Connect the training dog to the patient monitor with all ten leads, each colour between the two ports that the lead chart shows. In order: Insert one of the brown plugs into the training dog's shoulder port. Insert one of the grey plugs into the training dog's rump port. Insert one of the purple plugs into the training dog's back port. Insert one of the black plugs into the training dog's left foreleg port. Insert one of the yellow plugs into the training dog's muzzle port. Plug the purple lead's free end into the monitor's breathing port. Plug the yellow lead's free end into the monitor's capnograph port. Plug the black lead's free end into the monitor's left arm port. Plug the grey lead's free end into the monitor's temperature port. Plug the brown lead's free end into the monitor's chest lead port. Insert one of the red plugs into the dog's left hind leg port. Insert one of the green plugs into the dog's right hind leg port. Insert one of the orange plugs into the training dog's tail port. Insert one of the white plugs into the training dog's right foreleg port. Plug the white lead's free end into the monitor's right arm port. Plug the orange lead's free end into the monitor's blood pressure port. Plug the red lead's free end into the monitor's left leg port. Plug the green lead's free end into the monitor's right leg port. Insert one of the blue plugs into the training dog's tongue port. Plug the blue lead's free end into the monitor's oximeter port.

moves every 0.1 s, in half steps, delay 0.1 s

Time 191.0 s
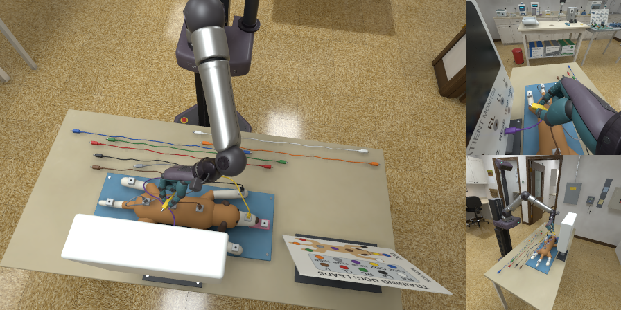C564 R475697308472581448412499547000t517536624i516557625m506545563r490543556l478541551e496618400

R584534473498450499500t501512496i501489496l500500499
R569558470498456499500t501510497i501491497
R552580460498466499500t501507498i501493498
R529584448501480498500
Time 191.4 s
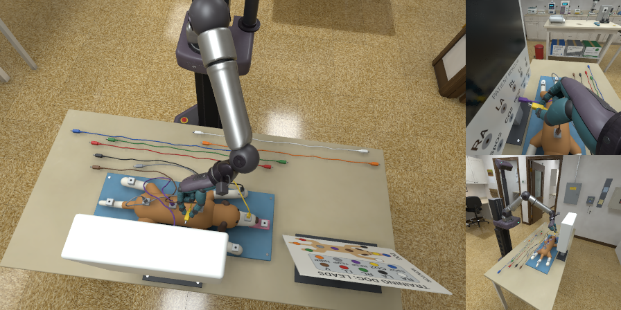C564 R487706302486581443403500523000t517536624i516557625m506545563r490543556l478541551e499621399

R509570443t500509497i501491497
R498540458t501510497i502488496
Rt500512496i502487495
R497504496t500507498i501492497
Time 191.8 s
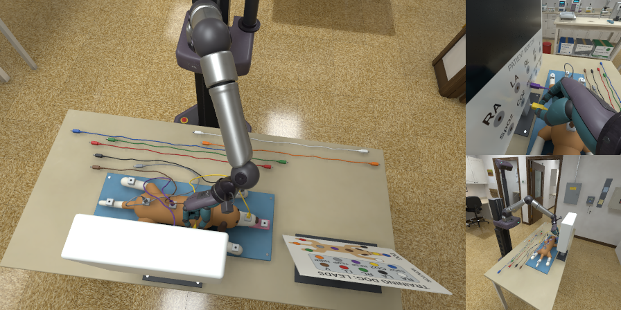C564 R489715294489581443402500519001t517536624i516558626m506545563r490543556l478541550e499630393

Rl500500501
hold
hold
hold
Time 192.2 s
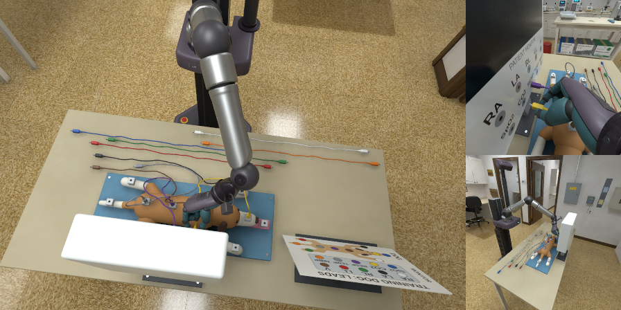C564 R489715294489581443402500519002t517535625i516558625m506545563r490543556l478541551e499630393

R496498503
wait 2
R494492494
R493488487
R494490483
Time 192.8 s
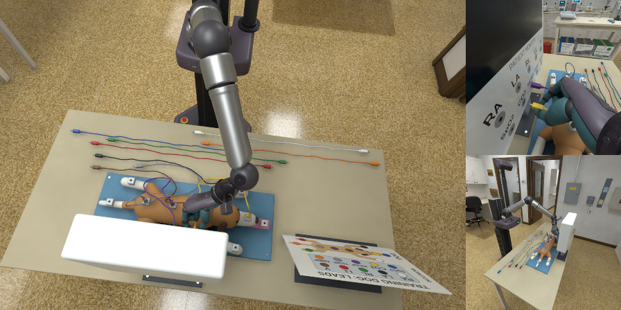C564 R489715293489581443402500519002t517535625i516558625m506545563r490543556l478541551e499630392

R495494484
R496498486
R497498489
hold
